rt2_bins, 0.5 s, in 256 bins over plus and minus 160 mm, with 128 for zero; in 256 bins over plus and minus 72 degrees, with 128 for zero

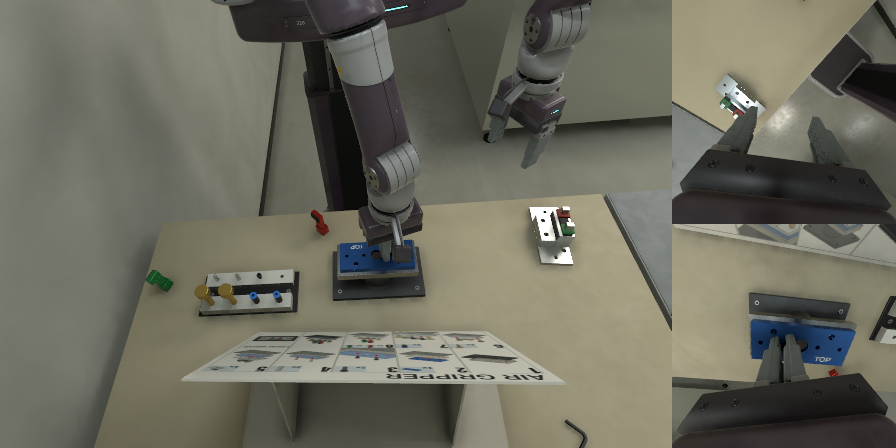R 461 2 92, 0 0 -100, 18 -98 0, 8. L 344 248 190, 1 0 -100, -92 -39 -1, 72. Base. Camera 837 -75 719, -59 -2 -81, 11 99 -10

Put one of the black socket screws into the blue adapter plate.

0 128 128 127 128 128 95 255 128 128 128 128 128 128 60 128 128 128
